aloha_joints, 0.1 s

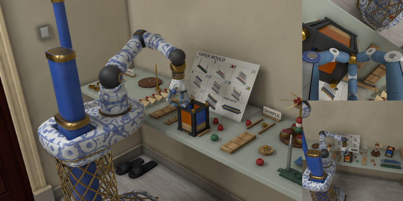R joints -30 75 -96 134 74 84 164, 311 -188 129, -1 0 -100, -3 100 0, 12, tips 0 -15 131, 13 8 132, -10 6 132. Torso joints 533. Base. Camera -738 -1346 891, 55 72 -42, 77 -63 -8
[-0.531, 1.304, -1.684, 2.345, 1.292, 1.464, 2.867, 0.09, 0.000, -0.015, 0.131, 0.013, 0.008, 0.132, -0.010, 0.006, 0.132, 0.533, 0.000, 0.000, 0.000]

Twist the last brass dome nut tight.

[-0.536, 1.305, -1.685, 2.351, 1.293, 1.462, 2.863, 0.08, 0.000, -0.016, 0.131, 0.014, 0.008, 0.132, -0.011, 0.006, 0.132, 0.533, 0.000, 0.000, 0.000]
